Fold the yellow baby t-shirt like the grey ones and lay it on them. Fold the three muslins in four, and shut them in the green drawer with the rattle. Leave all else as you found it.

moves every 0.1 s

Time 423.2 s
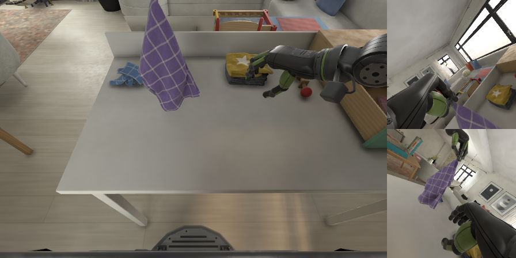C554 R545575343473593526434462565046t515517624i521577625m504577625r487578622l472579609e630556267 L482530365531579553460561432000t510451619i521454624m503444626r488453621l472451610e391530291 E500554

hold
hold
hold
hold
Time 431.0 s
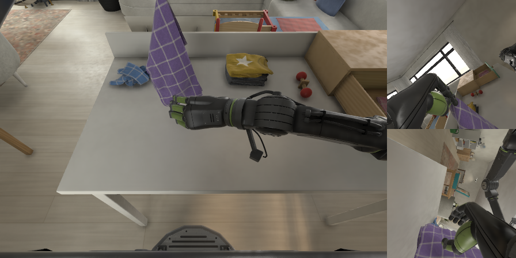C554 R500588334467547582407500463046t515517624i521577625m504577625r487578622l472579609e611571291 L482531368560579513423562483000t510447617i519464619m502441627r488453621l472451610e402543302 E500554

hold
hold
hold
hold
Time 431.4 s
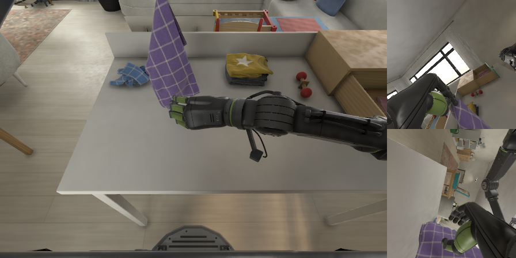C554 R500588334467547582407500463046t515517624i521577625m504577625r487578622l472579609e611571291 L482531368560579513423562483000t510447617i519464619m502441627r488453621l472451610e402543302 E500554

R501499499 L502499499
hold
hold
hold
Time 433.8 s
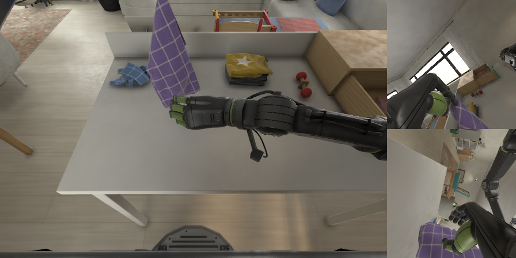C554 R500588334467547582407500463046t515517624i521577625m504577625r487578622l472579609e611571291 L482531368560579513423562483000t510447617i519464619m502441627r488453621l472451610e402543302 E500554

hold
hold
hold
hold
hold
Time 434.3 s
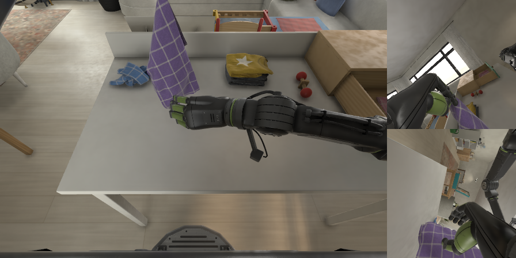C554 R500588334467547582407500463046t515517624i521577625m504577625r487578622l472579609e611571291 L482531368560579513423562483000t510447617i519464619m502441627r488453621l472451610e402543302 E500554

hold
hold
hold
hold
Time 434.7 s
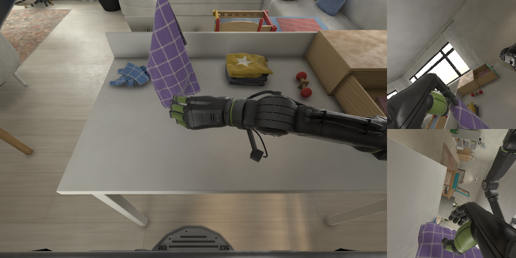C554 R500588334467547582407500463046t515517624i521577625m504577625r487578622l472579609e611571291 L482531368560579513423562483000t510447617i519464619m502441627r488453621l472451610e402543302 E500554

hold
hold
hold
R506498496500497500500 L500498498
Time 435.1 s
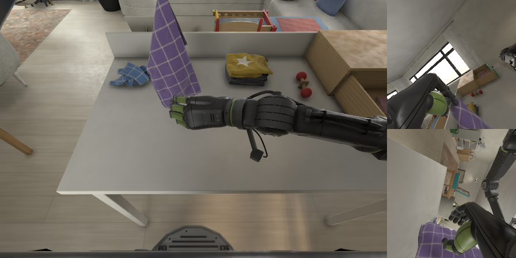C554 R500588334466547582407500462046t515517624i521577625m504577625r487578622l472579609e611571291 L482531368560579513423562483000t510447617i519464619m502441627r488453621l472451610e402543302 E500554

R513498493500493499500
R519497491500490499500 L501498497
R523497490499488499500 L501498496
R522497492499489499500 L500498496
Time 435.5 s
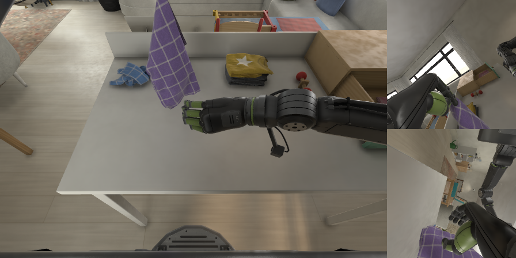C554 R509587331455548575414501449046t515517624i521577625m504577625r487578622l472579609e619559285 L482530367560579513423562483000t510447617i519464619m502441627r488453621l472451610e402543302 E500554

R519497496500491500500 L500499496
R516497497500491500500 L500499496
R516497497499490499500 L500498495
R518498495499487499500 L500497493
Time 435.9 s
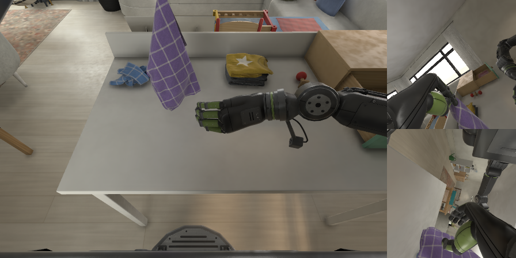C554 R516587329445549568422501437046t515517624i521577625m504577625r487578622l472579609e625555279 L483530365560579513423562483000t510447617i519464619m502441627r488453621l472451610e401543302 E500554

R518498495499486500500 L500497492
R515497496500486500500 L500498491
R512497498500486499500 L499498491
R509498499499486499500 L499497491
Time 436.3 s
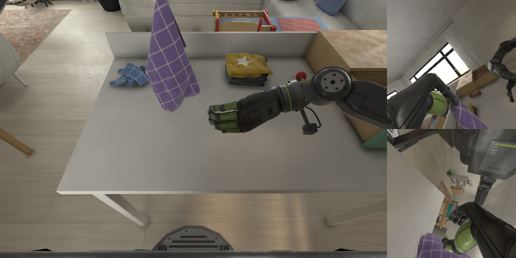C554 R522586328432550554438500422046t515517624i521577625m504577625r487578622l472579609e626559276 L482530362560579513423562483000t510447617i519464619m502441627r488453621l472451610e399543300 E500554

R506499500499486499500 L499497490
R503499501500486499500 L500497489
R501499502500487499500 L500497488
R500500503500487499500 L500497487
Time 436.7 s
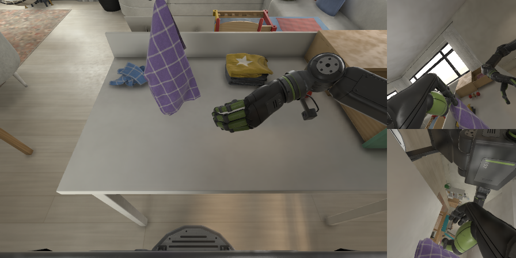C554 R523586328423551539455500411046t515517624i521577625m504577625r487578622l472579609e623561280 L482529358560579513423562483000t510447617i519464619m502441627r488453621l472451610e397543298 E500554

R499500506500487499500 L499497484e491497492
R499500508500486499500 L500496482
R498501510500486499500e480508522 L500496481
R497501511500487499500e477513522 L500497479
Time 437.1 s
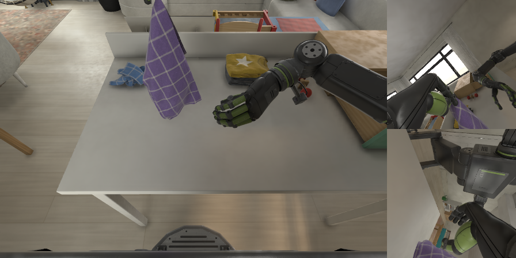C554 R522587331417551522475500403046t515517624i521577625m504577625r487578622l472579609e615563289 L483528351560579513423562483000t510447617i519464619m502441627r488453621l472451610e392543294 E500554

R497502512499487499500e473512524 L499496478
R496502514500487499500e471508524 L500495476
R494502515500487499500e469501525 L500495475
R493502516500487498500 L500495475
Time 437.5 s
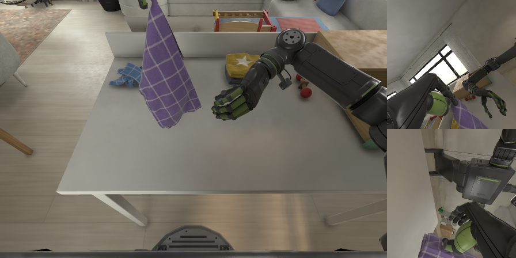C554 R520588337415552504495500400046t515517624i521577625m504577625r487578622l472579609e603567299 L482527341560579513423562483000t510447617i519464619m502441627r488453621l472451610e388542289 E500554

R493502514500489498500 L500496478
R494502510500492499500 L500497483
R497500505501496500500 L501498490
R499499501
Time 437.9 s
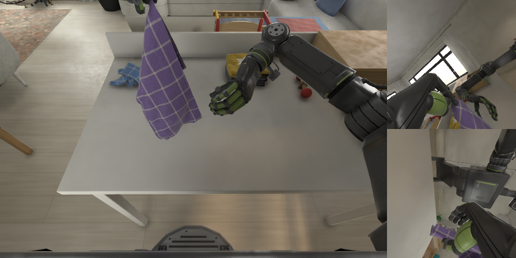C554 R518589341415553496505500400046t515517624i521577625m504577625r487578622l472579609e594565306 L483526335560579513423562483000t510447617i519464619m502441627r488453621l472451610e385542286 E500554

R501499499500500500500 L501499498
hold
hold
hold
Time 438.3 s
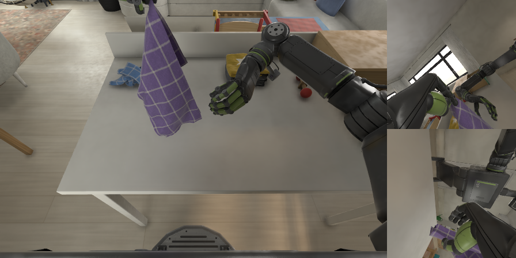C554 R518589341415553495505500400046t515517624i521577625m504577625r487578622l472579609e593565306 L482526335560579513423562483000t510447617i519464619m502441627r488453621l472451610e385542286 E500554

R500499499
hold
hold
hold
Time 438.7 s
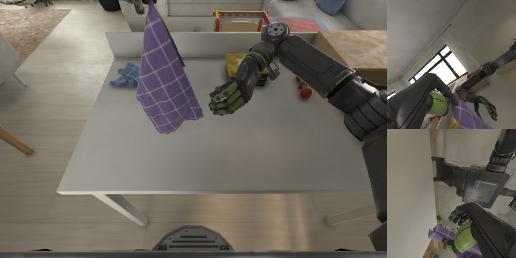C554 R518589341415553495505500400046t515517624i521577625m504577625r487578622l472579609e593565306 L482526335560579513423562483000t510447617i519464619m502441627r488453621l472451610e385542286 E500554

hold
hold
hold
hold
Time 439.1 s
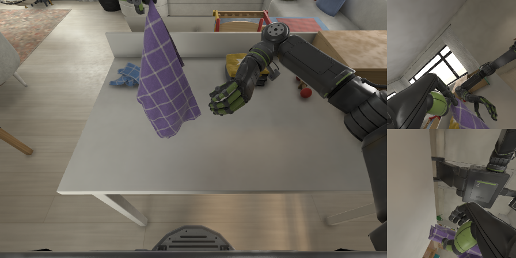C554 R518589341415553495505500400046t515517624i521577625m504577625r487578622l472579609e593565306 L482526335560579513423562483000t510447617i519464619m502441627r488453621l472451610e385542286 E500554

hold
hold
hold
hold
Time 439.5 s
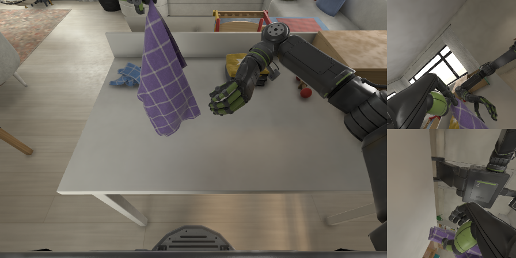C554 R518589341415553495505500400046t515517624i521577625m504577625r487578622l472579609e593565306 L482526335560579513423562483000t510447617i519464619m502441627r488453621l472451610e385542286 E500554

hold
hold
hold
hold
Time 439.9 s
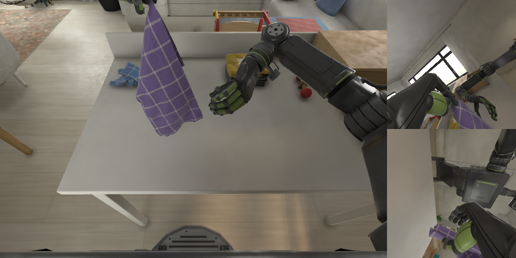C554 R518589341415553495505500400046t515517624i521577625m504577625r487578622l472579609e593565306 L482526335560579513423562483000t510447617i519464619m502441627r488453621l472451610e385542286 E500554

hold
hold
hold
hold
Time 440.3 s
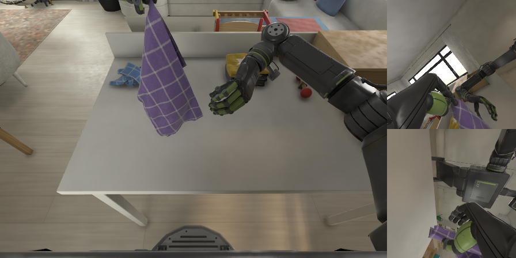C554 R518589341415553495505500400046t515517624i521577625m504577625r487578622l472579609e593565306 L482526335560579513423562483000t510447617i519464619m502441627r488453621l472451610e385542286 E500554

hold
Li498511493
hold
hold
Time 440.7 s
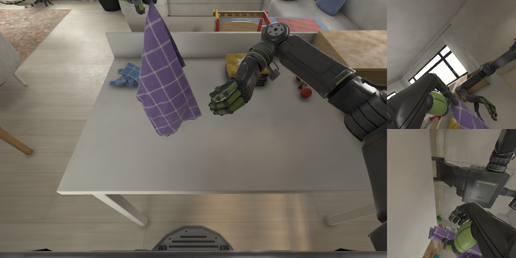C554 R518589341415553495505500400046t515517624i521577625m504577625r487578622l472579609e593565306 L482526335560579513423562483000t510447617i520464620m502441627r488453621l472451610e385542286 E500554

hold
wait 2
R497501499
R494503499
R490505499
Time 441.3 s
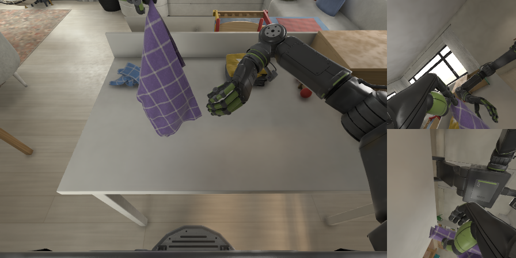C554 R516590341415553495505500400046t515517624i521577625m504577625r487578622l472579609e592566306 L482526335560579513423562483000t510447617i520464620m502441627r488453621l472451610e385542286 E500554

R487507499
R486507499
R486507499
R486507500
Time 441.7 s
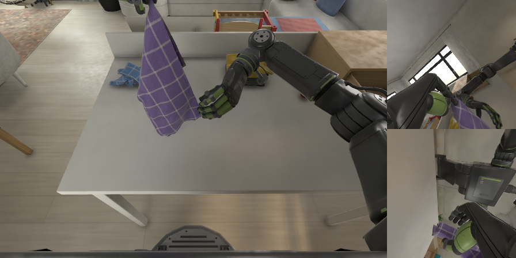C554 R510593341415553495505500400046t515517624i521577625m504577625r487578622l472579609e588568308 L482526335560579513423562483000t510447617i520464620m502441627r488453621l472451610e385542286 E500554

R485508499
R486508499
R487507499e490500504
R489505500
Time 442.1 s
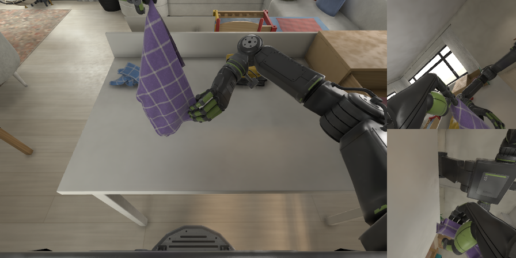C554 R505597342416553495505500400046t515517624i521577625m504577625r487578622l472579609e584569309 L482526335560579513423562483000t510447617i520464620m502441627r488453621l472451610e385542286 E500554

R492503499
hold
R500500499
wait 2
Rt500505500i500495500m500495500r500495500l500495500
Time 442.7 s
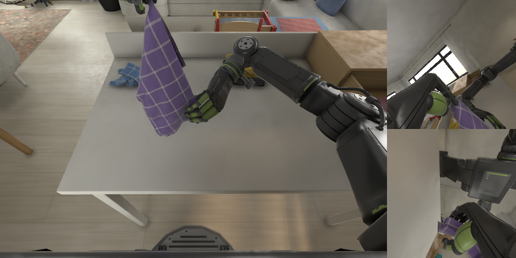C554 R502598342415553495505500400046t515517624i521577625m504577625r487578622l472579609e582570309 L482526335560579513423562483000t510447617i520464620m502441627r488453621l472451610e385542286 E500554

hold
Rt500505500i500495500m500495500r500495500l500495500
Rt500504500i500495500m500495500r500495500l500495500
Rt500504500i500495500m500495500r500495500l500495500
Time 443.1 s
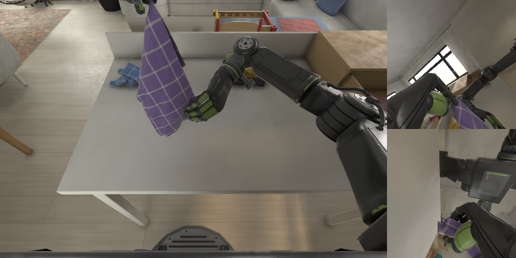C554 R502598342415553495505500400034t515522624i521570625m504571625r487571622l472573609e582570309 L482526335560579513423562483000t510447617i520464620m502441627r488453621l472451610e385542286 E500554

Rt500504500i500495500m500495500r500495500l500495500
R500499499t500504500i500495500m500495500r500495500l500495500
Rt500504500i500495500m500495500r500495500l500495500
Rt500504500i500495500m500495500r500495500l500495500
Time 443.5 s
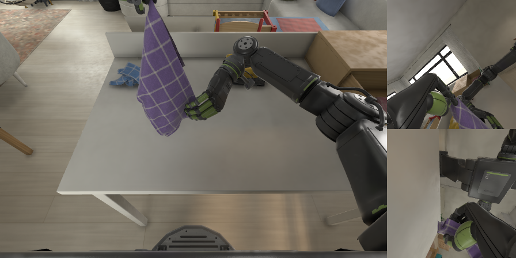C554 R502598342415553495505500400024t515526624i521565625m504565625r487566622l472567609e582570310 L482526335560579513423562483000t510447617i520464620m502441627r488453621l472451610e385542286 E500554

Rt500504500i500495500m500495500r500495500l500495500
Rt499505500i500495500m500495500r500495500l500495500
Rt499505500i500495500m500495500r500495500l500495500
Rt500505500i500495500m500495500r500495500l500495500
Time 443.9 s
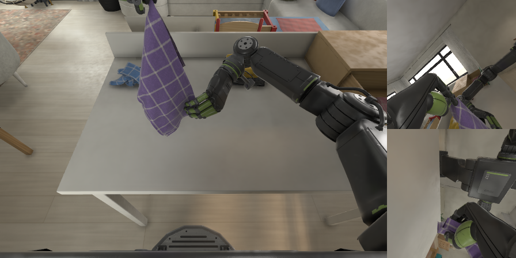C554 R502598342415553495505500400012t515532624i521559625m504559625r487559622l472561609e582570310 L482526335560579513423562483000t510447617i520464620m502441627r488453621l472451610e385542286 E500554

Rt500505500i500495500m500495500r500495500l500495500
Rt500505500i500495500m500495500r500495500l500495500
Rt500505500i500494500m500495500r500495500l500495500
Rt500505500i500494499m500495500r500494500l501495500
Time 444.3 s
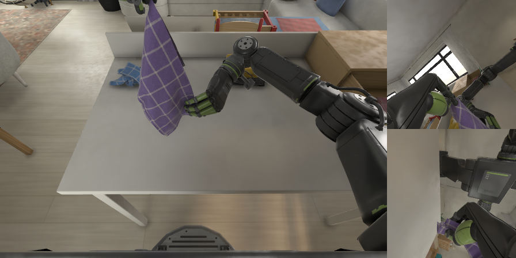C554 R502598342415553495505500400000t515537625i521552626m504552626r487552622l472553609e582570310 L482526335560579513423562483000t510447617i520464620m502441627r488453621l472451610e385542286 E500554

Rt500507500m500494500r500495500l501495500
Rt500507499i500497499m500498499
Rt502523491i499488495m501493496
Rt505539480i497479490m501488493
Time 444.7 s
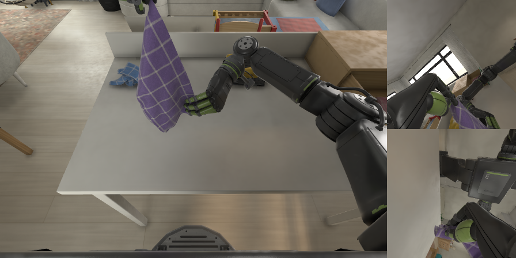C554 R502598342415553495505500400000t515538626i522550626m504550626r487547622l473549609e582570310 L482526335560579513423562483000t510447617i520464620m502441627r488453621l472451610e385542286 E500554

Rt507548470i496473486m501485492
hold
hold
R500499498
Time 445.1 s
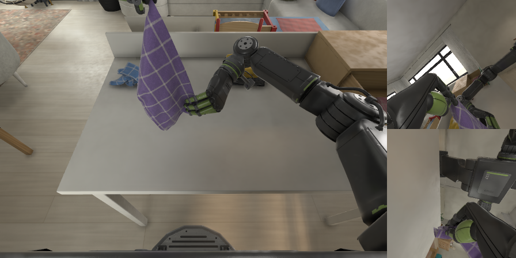C554 R502598342415553495505500400000t515539625i522550626m504549626r487547622l473549609e582570310 L482526335560579513423562483000t510447617i520464620m502441627r488453621l472451610e385542286 E500554

hold
R499499499t507547471
hold
R499499499
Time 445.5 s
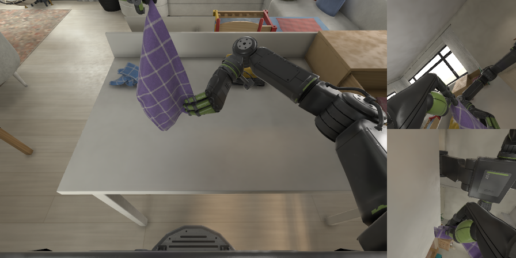C554 R501598342415553495505500400000t515539625i522550626m504549626r487547622l473549609e582570310 L482526335560579513423562483000t510447617i520464620m502441627r488453621l472451610e385542286 E500554

Ri496473485
hold
hold
hold
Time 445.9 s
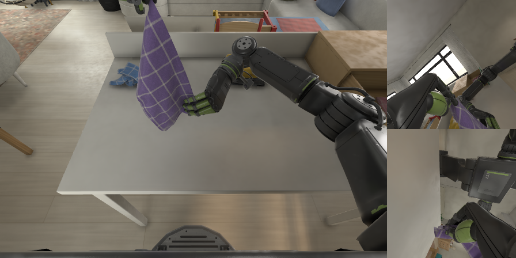C554 R501598342415553495505500400000t515540625i522551626m504549626r487547622l473549609e582570310 L482526335560579513423562483000t510447617i520464619m502441627r488453621l472451610e385542286 E500554

hold
hold
hold
hold
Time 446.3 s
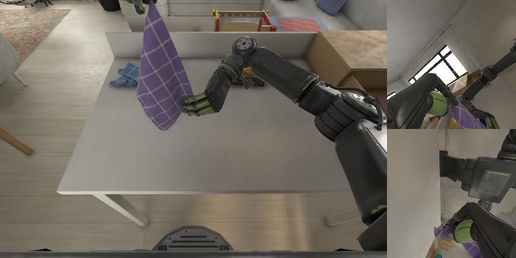C554 R501598342415553495505500400000t515540625i522551626m504549626r487547622l473549609e582570310 L482526335560579513423562483000t510447617i520464619m502441627r488453621l472451610e385542286 E500554

hold
hold
hold
R500498497500503500500 L501499501
R500497494500507500500 L501499504
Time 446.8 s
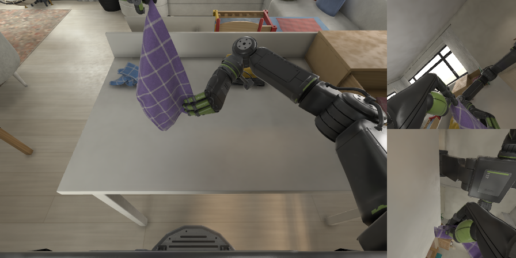C554 R501598341415553497504500400000t515540625i522551626m504549626r487547622l473549609e583570309 L482526335560579513423562483000t510447617i520464619m502441627r488453621l472451610e386542286 E500554

R500495490500511499500 L501499507500500501500
R500493488500514499500 L502499509
R499493488500515499500 L502499510500500501500
R499493488500516499500e525499487 L501501511
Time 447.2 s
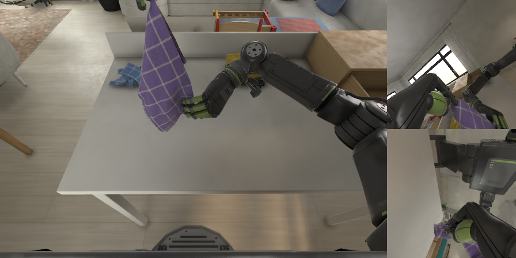C554 R500596338417555511487500401000t515540625i522551626m504549626r487547622l473549609e593571304 L482526339560579513423561483000t510447617i520464619m502441627r488453621l472451610e388542289 E500554

R498493487500516499500e524497487 L500501511501500501500
R497493487499515500500e521497488 L500501511
R497493488499515500500 L500501511500500501500
R497493488500515499500 L500502511e506496506
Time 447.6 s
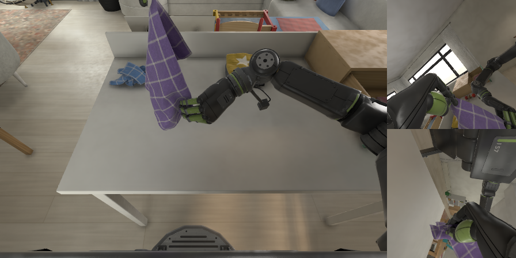C554 R499593334424556532461500408000t515541625i522552626m504549626r487547622l473549609e603569299 L482527345559580513422560483000t510447617i519464619m502441627r488453621l472451610e390542292 E500554

R496493488500515499500 L501502512500500501500e507496507
R496492488500515499500 L501502512500500502500
R496492488497515498500 L501503512500500503500
R495492488495514497500 L500503513500500504500
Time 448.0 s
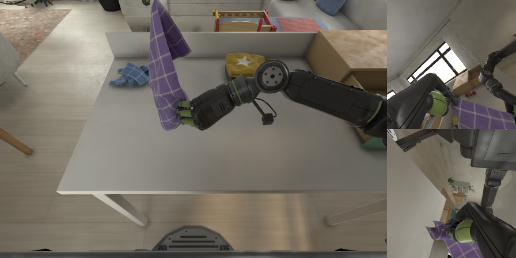C554 R498591330433558546444500417000t515541625i522552626m504549626r487547622l473549609e608565296 L482528350557581512420558483000t510447617i519464619m502441627r488453621l472451610e393541295 E500554

R494492488494513496500 L501504514500500504500
R494492489494513496500 L501505515499500504500
R494491489493514496500 L501507515499500505500
R493491489493514495500e493473509 L501508515499500505500
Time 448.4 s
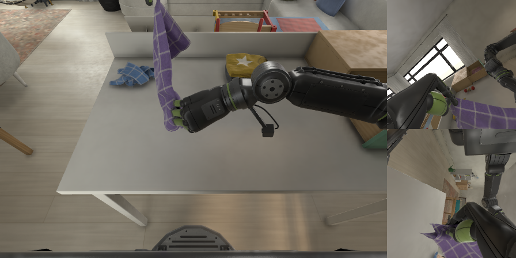C554 R496588326447566553428498431000t515541625i522552626m504549626r487547622l473549609e608556298 L482531357552585511417553483000t510447617i519464619m502441627r488453621l472451610e398540299 E500554

R492491488493513495500e490474510 L501509515500500505500
R492492488493513496500e490478509 L500511515500500505500
R492492489493514496500 L500512514499500505500
R492492489493514496500 L501513513499500505500
